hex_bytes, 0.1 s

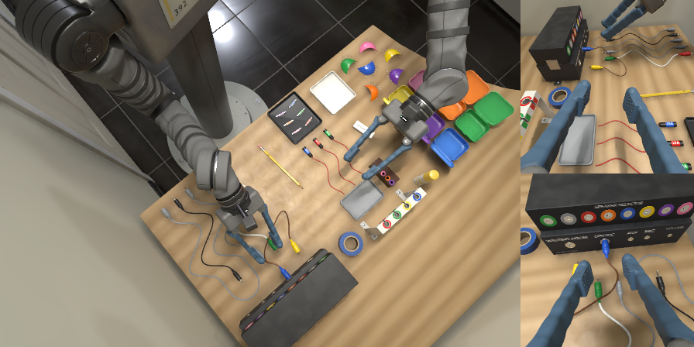R 11 863 -10, 44 64 -64, -76 -12 -64, 40. L 228 812 184, -66 42 -63, -59 24 77, 45. Camera 1747, -1 98 20, 100 1 0

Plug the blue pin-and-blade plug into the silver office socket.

done
